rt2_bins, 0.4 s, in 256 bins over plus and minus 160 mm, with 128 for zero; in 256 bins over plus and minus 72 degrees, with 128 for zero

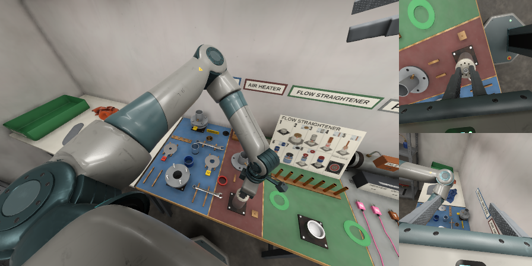R 595 -45 738, 11 92 -37, 97 -2 23, 128. L 423 -6 151, 0 0 -100, -100 0 0, 22. Base. Camera 126 41 768, 59 37 -71, 53 -85 0

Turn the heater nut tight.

0 128 128 128 128 128 128 0 128 128 126 127 128 189 211 128 128 128
